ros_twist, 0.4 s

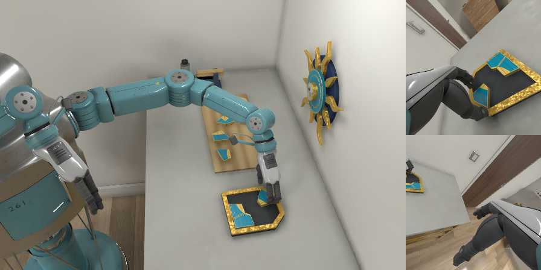R 404 66 319, 0 0 -100, 100 0 0, 96, tips 15 -12 123, 21 106 124, 4 106 125. L 585 525 51, 0 3 -100, -89 45 1, 62, tips 16 -8 124, 24 -85 125, 7 -85 125. Camera 947 -83 966, -52 49 -70, 71 71 -2

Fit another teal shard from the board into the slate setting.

right_twist: {linear: {x: 0.000, y: 0.000, z: 0.000}, angular: {x: 0.00, y: 0.00, z: 0.00}}
right_gripper: {position: 0.096}
right_thumb: {thumb_x: 0.000, thumb_y: 0.000, thumb_z: 0.000}
right_index: {index_x: 0.000, index_y: 0.000, index_z: 0.000}
right_middle: {middle_x: 0.000, middle_y: 0.000, middle_z: 0.000}
left_twist: {linear: {x: 0.000, y: 0.000, z: 0.008}, angular: {x: 0.00, y: 0.00, z: 0.00}}
left_gripper: {position: 0.063}
left_thumb: {thumb_x: -0.003, thumb_y: 0.000, thumb_z: 0.000}
left_index: {index_x: 0.000, index_y: 0.000, index_z: 0.000}
left_middle: {middle_x: 0.000, middle_y: 0.000, middle_z: 0.000}
